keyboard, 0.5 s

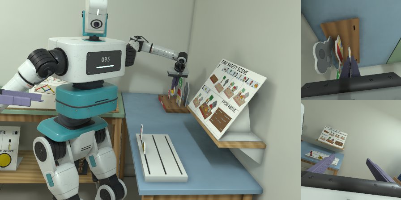R -336 295 855, 99 7 12, 14 -21 -97, 128. L 204 495 1940, -8 88 48, -99 -1 -15, 4. Base. Camera 639, 3 29 96, 100 -9 0

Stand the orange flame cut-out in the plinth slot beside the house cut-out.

L> d1 f46 w21 x4
